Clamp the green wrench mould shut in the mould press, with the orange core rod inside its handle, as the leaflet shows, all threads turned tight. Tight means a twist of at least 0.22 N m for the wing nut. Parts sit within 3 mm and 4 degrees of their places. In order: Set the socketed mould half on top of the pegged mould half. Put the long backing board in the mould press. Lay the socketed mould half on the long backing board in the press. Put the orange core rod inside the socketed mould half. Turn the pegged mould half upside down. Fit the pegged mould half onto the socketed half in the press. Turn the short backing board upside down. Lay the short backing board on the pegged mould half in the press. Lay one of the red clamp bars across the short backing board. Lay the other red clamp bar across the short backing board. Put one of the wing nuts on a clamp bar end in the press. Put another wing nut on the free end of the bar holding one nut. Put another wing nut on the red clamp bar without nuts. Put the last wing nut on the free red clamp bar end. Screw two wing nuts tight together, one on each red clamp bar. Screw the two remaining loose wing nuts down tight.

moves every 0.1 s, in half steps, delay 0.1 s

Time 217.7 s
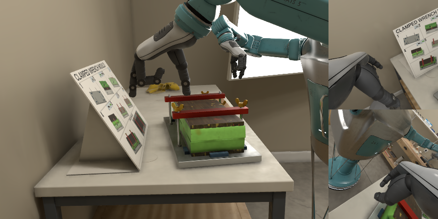C513 R571537538500600500533500406010t515529624i515564625m506544574e608513605 L494522388499594534600502499062t515505624i515401625m506457574e584506356

R498502506 B519462493
B524454491
B526450491
B526450491
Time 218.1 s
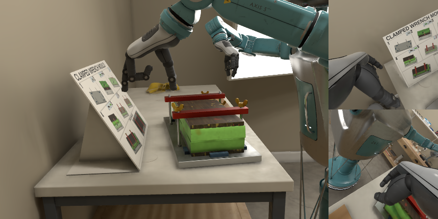C513 R567537556500600500531500405010t515529624i515564625m506544574e605513622 L487522408500594534600502497062t515505624i515401625m506457574e576506374

B524454491
B520461493
B515472495
B508485497
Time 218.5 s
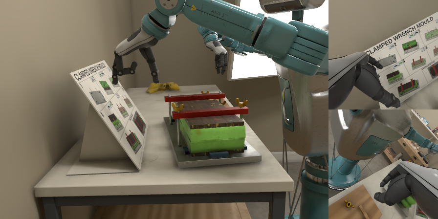C513 R562537582500600499528500404010t515529624i515564625m506544574e602513646 L478522435501594534600501494062t515505624i515401625m506457574e566506399

hold
hold
hold
hold
